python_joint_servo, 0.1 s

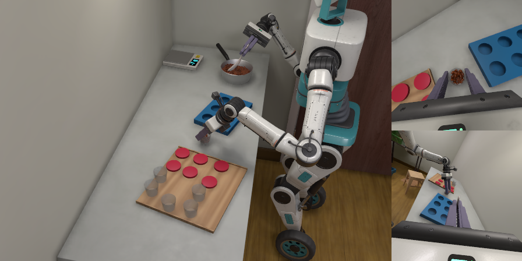R joints 16 5 6 122 -100 95 115, 415 -39 224, 18 95 -24, 91 -8 40, 3. L joints -14 54 15 120 -118 70 -6, 447 370 42, 53 -22 -82, -39 -92 0, 51. Torso joints 361. Base. Camera 11 1566 1091, 29 -72 -63, -93 -37 1
right.servo_j([0.281, 0.089, 0.104, 2.133, -1.740, 1.666, 2.002])
right.gripper.move(0.003)
left.servo_j([-0.247, 0.940, 0.261, 2.097, -2.061, 1.222, -0.111])
left.gripper.move(0.051)
torso.move(0.361)
base.move(0.000, 0.000, 0.000)

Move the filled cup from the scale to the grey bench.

right.gripper.move(0.000)
left.servo_j([-0.250, 0.933, 0.252, 2.091, -2.072, 1.214, -0.113])
left.gripper.move(0.049)
